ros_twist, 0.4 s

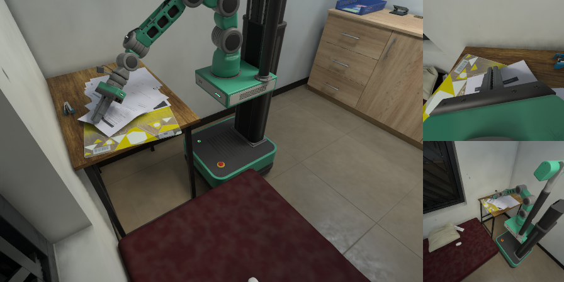R 721 47 790, 74 32 -59, 40 -92 0, 3. Camera 754 916 1354, -41 -61 -68, -83 55 0

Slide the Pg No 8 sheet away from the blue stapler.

twist: {linear: {x: -0.001, y: 0.001, z: 0.201}, angular: {x: 0.00, y: 0.00, z: 0.00}}
gripper: {position: 0.000}
